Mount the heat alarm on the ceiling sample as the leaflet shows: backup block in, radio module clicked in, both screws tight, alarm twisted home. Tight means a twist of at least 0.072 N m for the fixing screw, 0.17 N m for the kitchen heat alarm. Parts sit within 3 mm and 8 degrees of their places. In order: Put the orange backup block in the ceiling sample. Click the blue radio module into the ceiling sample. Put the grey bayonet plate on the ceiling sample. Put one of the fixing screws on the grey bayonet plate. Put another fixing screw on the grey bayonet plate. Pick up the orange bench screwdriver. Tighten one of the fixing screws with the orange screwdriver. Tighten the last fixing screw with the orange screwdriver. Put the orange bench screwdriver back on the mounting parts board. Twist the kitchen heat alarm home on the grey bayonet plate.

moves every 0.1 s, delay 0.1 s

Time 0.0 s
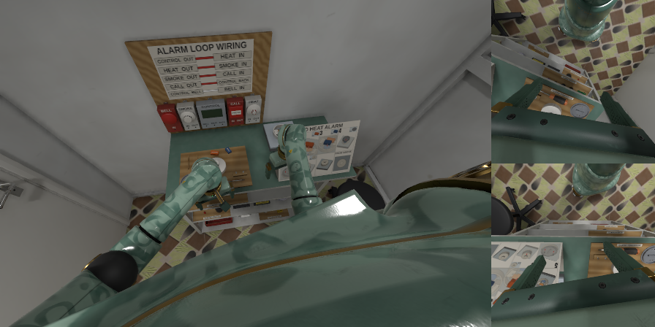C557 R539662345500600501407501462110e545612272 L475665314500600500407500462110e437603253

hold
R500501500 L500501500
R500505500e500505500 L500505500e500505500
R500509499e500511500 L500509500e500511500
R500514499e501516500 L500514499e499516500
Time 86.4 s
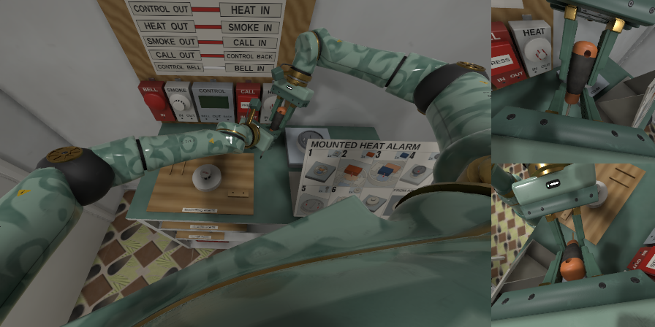C557 R528607359468589469431500573033e596553324 L528613357562550560569500428027e437563285

hold
hold
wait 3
L499499500500500500527
hold
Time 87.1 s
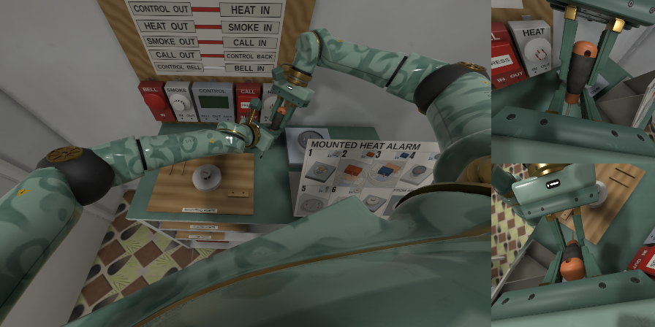C557 R528607359468589469431500573033e596553324 L528613358562550560569500428036e437563286

hold
R499499500
L500500498
L498500496
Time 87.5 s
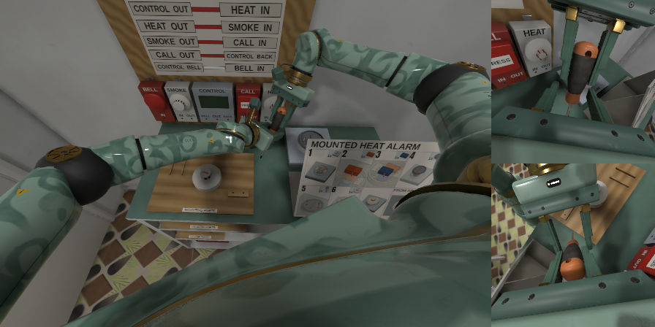C557 R528607359468589469431500573033e596553324 L527613357562550560569500428054e436563285

L495500494
R501499500 L492500492
R505499502502498499500 L490500490
R511499505503496497500 L490499489501501500500
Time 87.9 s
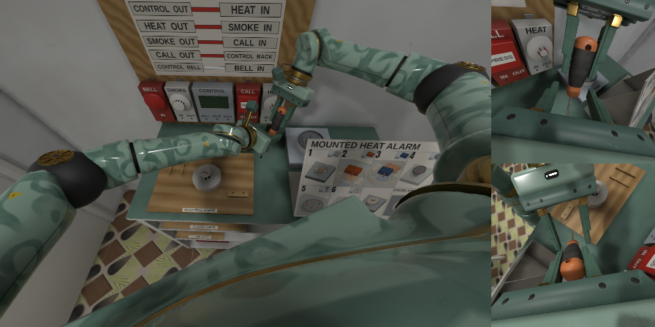C557 R528607359468590469431500572033e596553324 L525613355562550560569500428054e433564285

R519498509505493495500 L489499490
R528498513507490494500 L490499490
R535497517510488493500 L492500492
R539497521512486492500 L495500494
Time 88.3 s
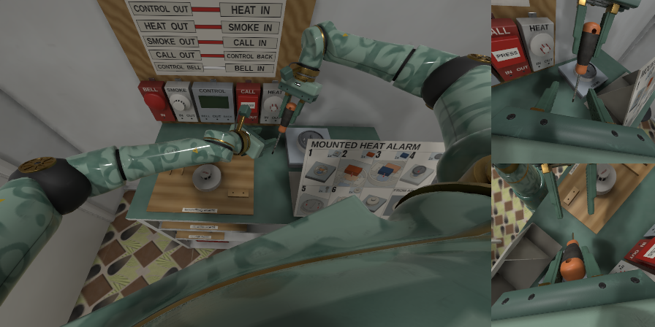C557 R540606365480595476421499562033e598548324 L520613350563550560569500427054e426566282

R542497523513485491500
R542497523513485492500 L499500499
R538499521512487493500
R531502517511489494500
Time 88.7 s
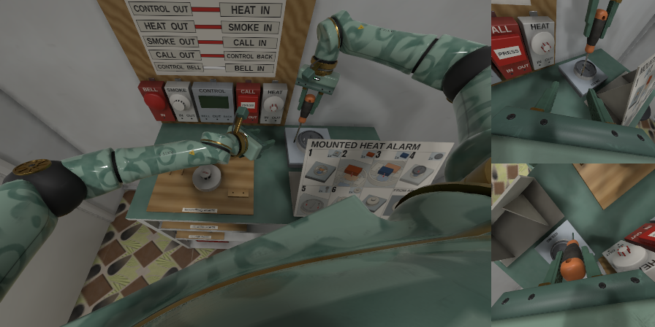C557 R556605373494599490411499545033e602545322 L519613350563550560569500427054e425566282

R523505512508492496500
R514507508505495498500
R507508504503497499500
R503507501
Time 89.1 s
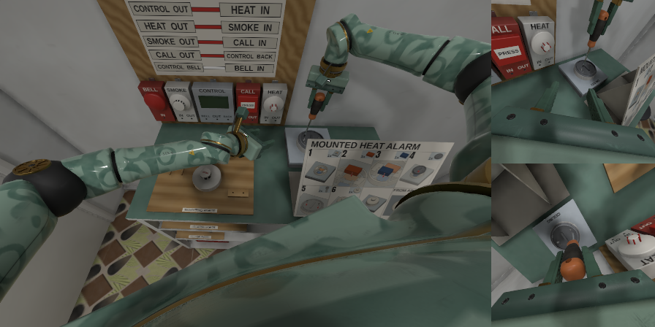C557 R564608378500600500407500535033e605544319 L519613350563550560569500427054e424566282

R501504500
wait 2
R499499499
hold
R500501500
